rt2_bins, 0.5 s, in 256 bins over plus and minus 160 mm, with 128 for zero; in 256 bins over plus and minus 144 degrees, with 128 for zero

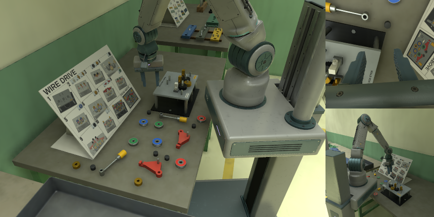R 392 -154 164, -5 -15 -99, 100 -5 -4, 43. Base. Camera 374 745 677, -3 -81 -58, -100 4 -1

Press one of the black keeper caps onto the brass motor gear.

0 201 210 112 131 128 140 155 128 128 128
